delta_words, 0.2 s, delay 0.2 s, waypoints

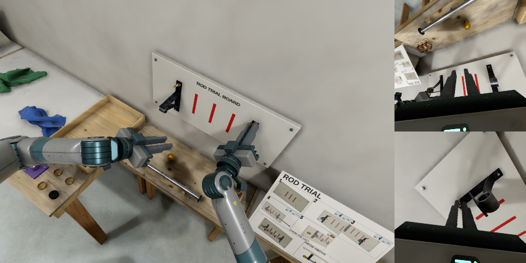R 271 570 477, 52 0 85, -64 66 39, 12. L -21 664 445, 66 53 52, -62 0 79, 25. Base. Camera 951, 11 79 60, 99 -14 0

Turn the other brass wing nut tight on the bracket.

R down 1 near 1 tipaway 18 tipleft 29 close 5 L away 1 B500500500
